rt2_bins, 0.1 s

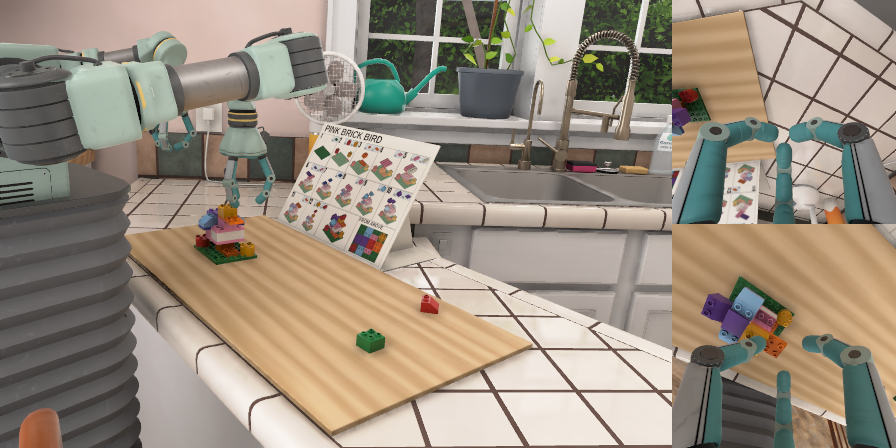R 509 -17 146, 2 0 -100, -16 -99 0, 48, tips 0 -32 146, 28 16 146, -28 16 146. L 551 322 193, 1 0 -100, -20 98 0, 15, tips 0 15 132, 13 -8 133, -14 -8 133. Base. Camera -233 -931 442, 72 63 -28, 67 -74 5

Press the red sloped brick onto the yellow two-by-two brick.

0 133 106 125 128 127 137 169 128 128 128 128 128 128 128 128 128 128 128 128 128 128 128 228 128 128 128 128 128 128 128 128 128 128 128 128
